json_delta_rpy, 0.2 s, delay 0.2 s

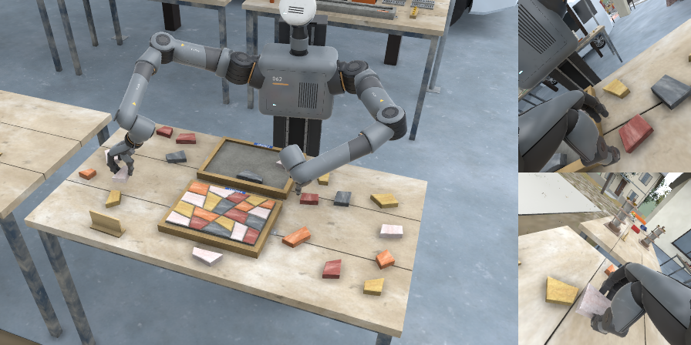R 438 -591 52, 1 0 -100, -14 -99 0, 37, tips 17 16 124, 26 70 125, 6 69 125, -13 42 57. L 395 55 34, 0 1 -100, 100 -8 0, 57, tips 17 -10 124, 27 -83 125, 6 -83 124, -13 -40 66. Base. Camera 1768 129 1190, -77 -12 -63, -16 99 0

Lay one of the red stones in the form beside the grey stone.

{"right": {"position": {"x": -10.1, "y": 24.8, "z": 0.4}, "rotation": {"roll": 0.1, "pitch": -0.3, "yaw": -8.3}, "grip": 0.23}, "left": {"position": {"x": 2.2, "y": 7.4, "z": -2.0}, "rotation": {"roll": -0.1, "pitch": 0.1, "yaw": 1.2}}}
